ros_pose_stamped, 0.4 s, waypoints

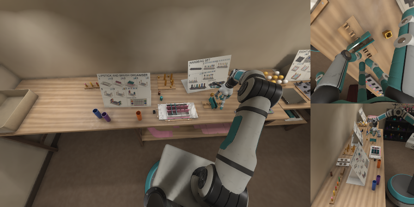R 739 -86 906, 0 0 -100, 42 -91 0, 15, tips 0 -15 146, 113 -36 129, 9 12 147, -9 12 147, -112 -37 130. Base. Camera 10 212 1676, 52 20 -83, 36 -93 0
pose: {position: {x: 0.7385, y: -0.0863, z: 0.9062}, orientation: {x: 0.976, y: 0.216, z: 0.002, w: 0.001}}
gripper: {position: 0.0147}
thumb: {thumb_x: 0.0000, thumb_y: -0.0154, thumb_z: 0.1463}
index: {index_x: 0.1127, index_y: -0.0364, index_z: 0.1293}
middle: {middle_x: 0.0093, middle_y: 0.0123, middle_z: 0.1466}
ring: {ring_x: -0.0092, ring_y: 0.0122, ring_z: 0.1468}
little: {little_x: -0.1125, little_y: -0.0366, little_z: 0.1295}
base: {forward: 0.0000, left: 0.0000, turn_left: 0.000}

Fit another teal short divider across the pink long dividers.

pose: {position: {x: 0.7384, y: -0.0800, z: 0.8448}, orientation: {x: 0.976, y: 0.216, z: -0.003, w: 0.002}}
gripper: {position: 0.0146}
index: {index_x: 0.1126, index_y: -0.0364, index_z: 0.1294}
middle: {middle_x: 0.0086, middle_y: 0.0129, middle_z: 0.1465}
ring: {ring_x: -0.0092, ring_y: 0.0120, ring_z: 0.1468}
little: {little_x: -0.1124, little_y: -0.0366, little_z: 0.1296}
